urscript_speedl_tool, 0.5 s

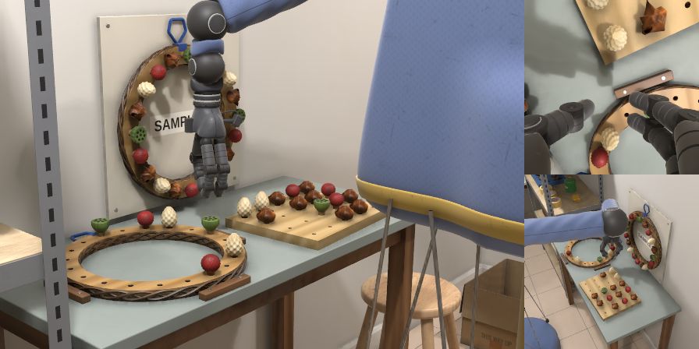R -121 437 1618, -1 100 -2, 42 -1 -91, 42, tips 0 -33 176, 15 31 178, -15 32 178. Base. Camera 546, 0 25 97, 100 0 0

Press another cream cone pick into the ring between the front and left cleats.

speedl(in_tool([0.238, -0.049, 0.003, -0.01, 0.03, 0.00]), a=5)
rq_move(185)
set_thumb([0.000, 0.000, 0.000])
set_index([0.000, 0.000, 0.000])
set_middle([0.000, 0.000, 0.000])
set_base([0.000, 0.000, 0.000])
